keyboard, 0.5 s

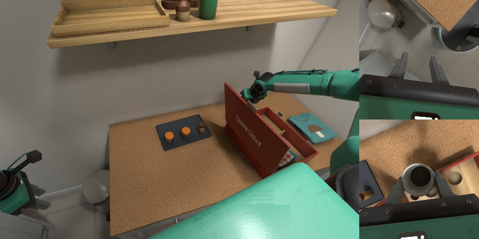R 365 630 692, -4 91 40, 99 0 10, 57. L -422 547 161, 9 99 8, 70 -1 -72, 44. Base. Head -24 48. Camera 821, 0 75 67, 100 0 0

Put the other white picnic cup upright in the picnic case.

R> d26 f39 s52 q16 x10
